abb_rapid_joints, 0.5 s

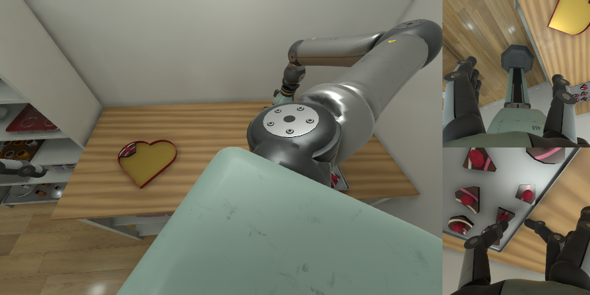R joints 71 117 -99 90 -65 9 -2, 145 -718 873, -1 3 -100, 40 91 2, 28, tips 0 -23 145, 23 102 129, 0 22 146, -23 98 133. L joints 147 19 -109 111 -71 51 -88, 408 48 1226, 0 0 -100, 0 -100 0, 126, tips 0 76 145, 23 -74 147, 0 -74 147, -23 -74 147. Torso joints 747. Base. Head -60 54. Camera 88 -66 1464, 29 -50 -81, -87 -50 0
T_ROB_R: MoveAbsJ [71.1,117.2,-98.6,90.2,-65.4,9.4,-2.0], vmax, fine, tool0;
T_ROB_R: g_MoveTo 27.6;
T_ROB_R: Set_thumb [0.0,-23.3,144.9];
T_ROB_R: Set_index [23.0,102.2,129.3];
T_ROB_R: Set_middle [0.0,22.0,146.3];
T_ROB_R: Set_ring [-23.0,98.4,132.9];
T_ROB_L: MoveAbsJ [147.5,18.7,-109.1,110.6,-70.7,50.9,-88.5], vmax, fine, tool0;
T_ROB_L: g_MoveTo 126.1;
T_ROB_L: Set_thumb [0.0,75.7,144.9];
T_ROB_L: Set_index [23.0,-74.0,146.6];
T_ROB_L: Set_middle [0.0,-74.0,146.6];
T_ROB_L: Set_ring [-23.0,-74.0,146.6];
Set_torso [747.3];
Set_base [0.0,0.0,0.0];
Set_head [-60.1,54.4];

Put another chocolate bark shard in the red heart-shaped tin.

T_ROB_R: MoveAbsJ [69.7,116.5,-105.7,73.4,-60.2,18.7,-17.1], vmax, fine, tool0;
T_ROB_R: g_MoveTo 28.2;
T_ROB_R: Set_thumb [0.0,-24.0,144.8];
T_ROB_R: Set_index [23.0,102.1,129.3];
T_ROB_R: Set_middle [0.0,21.6,146.1];
T_ROB_R: Set_ring [-23.0,102.8,128.5];
T_ROB_L: MoveAbsJ [147.4,18.7,-109.2,110.6,-70.7,50.9,-88.5], vmax, fine, tool0;
Set_head [-60.0,54.4];
